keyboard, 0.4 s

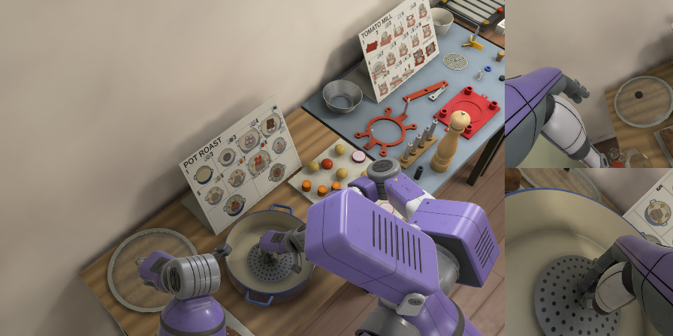R 38 1431 701, 0 100 0, -88 0 47, 2, tips 13 39 124, 24 54 125, 5 58 125, -10 43 56. L -182 1029 452, 0 100 0, 81 0 -59, 96, tips 15 12 123, 23 -106 124, 6 -106 125, -10 -40 67. Base. Camera 2196, -1 81 58, 100 1 0

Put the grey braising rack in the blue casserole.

R> d1 r7 z4 thumb 0 -11 3 index 1 7 2 middle 0 7 3
